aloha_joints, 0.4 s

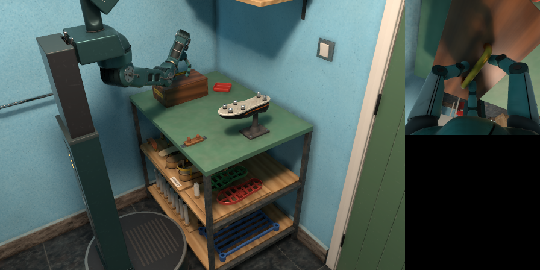R joints -35 59 65 34 -96 137, 525 395 137, 0 4 -100, 1 -100 -4, 51, tips 0 -16 152, 36 21 154, -38 22 154. Torso joints 581. Base. Camera -256 -1260 913, 40 73 -55, 86 -51 -5
[-0.616, 1.024, 1.139, 0.585, -1.668, 2.389, 0.35, 0.000, -0.016, 0.152, 0.036, 0.021, 0.154, -0.038, 0.022, 0.154, 0.581, 0.000, 0.000, 0.000]

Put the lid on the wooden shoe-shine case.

[-0.616, 1.023, 1.139, 0.585, -1.668, 2.389, 0.39, 0.000, -0.016, 0.152, 0.041, 0.024, 0.153, -0.041, 0.023, 0.153, 0.581, 0.000, 0.000, 0.001]
